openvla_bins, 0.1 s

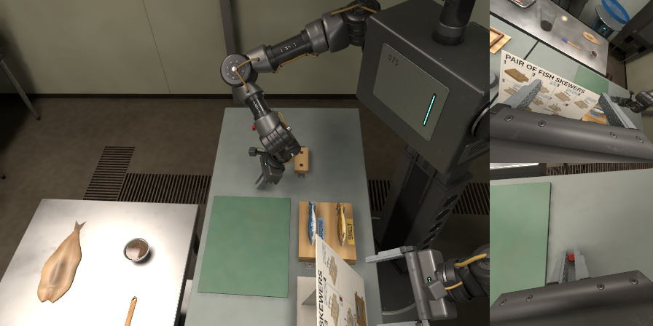R 50 73 1425, -40 63 67, -13 -76 63, 13. L 250 240 748, -70 34 63, -5 -90 43, 110. Base. Camera 1164, -8 -63 -77

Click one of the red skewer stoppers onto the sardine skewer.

129 127 122 128 125 124 0 128 128 128 128 128 128 255 128 128 128
